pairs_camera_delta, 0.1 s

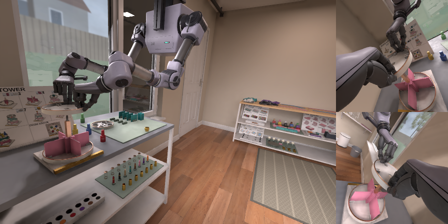R -458 -48 718, 8 99 -10, 41 -13 -90, 0, tips 15 41 124, 21 52 126, 5 53 125, -12 43 56, -28 40 51. L -343 -17 631, -44 85 29, 88 48 -8, 0, tips 15 -41 123, 21 -53 125, 5 -53 125, -12 -43 55, -28 -41 51. Base. Camera 390, 8 -97 -24

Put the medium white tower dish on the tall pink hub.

R: position x=+0 y=+3 z=+0 rotation rx=-0.3 ry=+0.0 rz=+0.1 thumb thumb_x=+4 thumb_y=+27 thumb_z=-14 index index_x=-2 index_y=-18 index_z=-9 middle middle_x=+0 middle_y=-16 middle_z=-9 ring ring_x=+0 ring_y=+0 ring_z=+0 little little_x=+0 little_y=+0 little_z=+0 | L: position x=+0 y=+3 z=+0 rotation rx=+0.0 ry=-0.1 rz=+0.1 thumb thumb_x=+4 thumb_y=-25 thumb_z=-12 index index_x=-1 index_y=+13 index_z=-6 middle middle_x=+0 middle_y=+17 middle_z=-10 ring ring_x=+0 ring_y=+0 ring_z=+0 little little_x=+0 little_y=+0 little_z=+0 | base forward=+0 left=+0 turn_left=+0.0
